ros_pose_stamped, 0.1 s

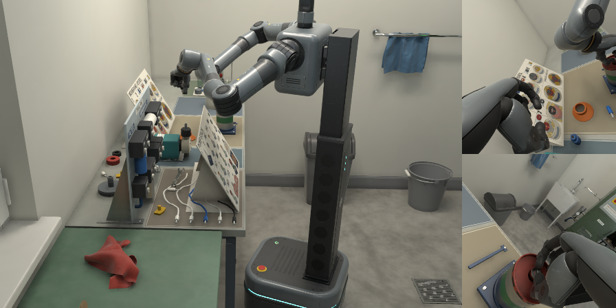R 462 -177 127, -3 -3 -100, -79 -62 4, 1, tips 17 33 107, 25 56 109, 6 44 74, -13 40 65. L 540 136 284, 12 -10 -99, -75 65 -15, 11, tips 17 -27 108, 26 -66 110, 6 -43 75, -13 -40 66. Base. Camera -447 2035 949, 34 -85 -41, -93 -37 1
right_pose: {position: {x: 0.4618, y: -0.1768, z: 0.1272}, orientation: {x: 0.899, y: -0.437, z: -0.007, w: 0.017}}
right_gripper: {position: 0.0011}
right_thumb: {thumb_x: 0.0174, thumb_y: 0.0327, thumb_z: 0.1073}
right_index: {index_x: 0.0248, index_y: 0.0564, index_z: 0.1092}
right_middle: {middle_x: 0.0056, middle_y: 0.0441, middle_z: 0.0736}
right_ring: {ring_x: -0.0131, ring_y: 0.0401, ring_z: 0.0653}
left_pose: {position: {x: 0.5395, y: 0.1365, z: 0.2843}, orientation: {x: -0.415, y: 0.907, z: -0.068, w: 0.035}}
left_gripper: {position: 0.0114}
left_thumb: {thumb_x: 0.0173, thumb_y: -0.0269, thumb_z: 0.1078}
left_index: {index_x: 0.0257, index_y: -0.0661, index_z: 0.1096}
left_middle: {middle_x: 0.0056, middle_y: -0.0435, middle_z: 0.0747}
left_ring: {ring_x: -0.0131, ring_y: -0.0404, ring_z: 0.0663}
base: {forward: 0.0000, left: 0.0000, turn_left: 0.000}

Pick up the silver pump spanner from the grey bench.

right_pose: {position: {x: 0.4628, y: -0.1756, z: 0.1270}, orientation: {x: 0.849, y: -0.529, z: -0.009, w: 0.017}}
right_gripper: {position: 0.0000}
right_thumb: {thumb_x: 0.0174, thumb_y: 0.0377, thumb_z: 0.1053}
right_index: {index_x: 0.0248, index_y: 0.0514, index_z: 0.1072}
right_middle: {middle_x: 0.0056, middle_y: 0.0441, middle_z: 0.0706}
right_ring: {ring_x: -0.0131, ring_y: 0.0401, ring_z: 0.0623}
left_pose: {position: {x: 0.5397, y: 0.1365, z: 0.2842}, orientation: {x: -0.415, y: 0.907, z: -0.068, w: 0.035}}
left_gripper: {position: 0.0115}
left_thumb: {thumb_x: 0.0174, thumb_y: -0.0270, thumb_z: 0.1078}
left_index: {index_x: 0.0261, index_y: -0.0662, index_z: 0.1095}
left_middle: {middle_x: 0.0056, middle_y: -0.0435, middle_z: 0.0749}
left_ring: {ring_x: -0.0133, ring_y: -0.0402, ring_z: 0.0656}
